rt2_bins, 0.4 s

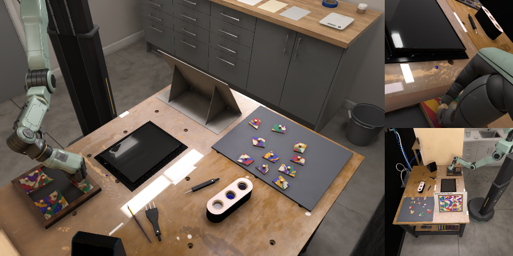R 615 351 42, -1 2 -100, -19 98 2, 2, tips 20 39 149, 22 67 150, 8 53 86, -13 49 77. Base. Camera 1246 952 1027, -70 -16 -69, -22 98 0

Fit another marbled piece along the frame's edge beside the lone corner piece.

0 128 129 127 128 128 128 250 127 125 129 127 131 129 128 128 128 128 128 128 128 128 128
